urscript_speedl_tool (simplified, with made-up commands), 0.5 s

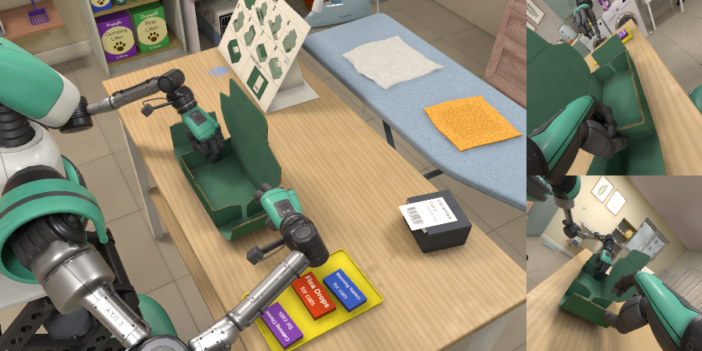R -19 889 755, -19 85 50, -32 -53 78, 38, tips 15 28 124, 21 81 125, 4 80 125, -9 35 64, -20 35 59. L -190 979 1046, 5 100 0, -71 3 70, 8, tips 19 -24 125, 19 -32 93, 4 -62 126, -13 -65 122, -15 -48 101. Base. Camera 1026, -2 71 70, 100 3 0

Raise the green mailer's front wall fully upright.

right: speedl(in_tool([-0.001, -0.011, 0.004, 0.00, 0.00, 0.00]), a=5)
right: rq_move(157)
right: set_thumb([0.000, 0.000, 0.000])
right: set_index([0.000, 0.000, 0.000])
right: set_middle([0.000, 0.000, 0.000])
right: set_ring([0.000, 0.000, 0.000])
right: set_little([0.000, 0.000, 0.000])
left: speedl(in_tool([0.000, 0.000, 0.000, 0.00, 0.00, 0.00]), a=5)
left: rq_move(245)
left: set_thumb([0.000, 0.000, 0.000])
left: set_index([0.000, 0.014, -0.002])
left: set_middle([0.000, -0.003, -0.003])
left: set_ring([0.003, 0.007, -0.003])
left: set_little([-0.002, 0.005, 0.001])
set_base([0.000, 0.000, 0.000])
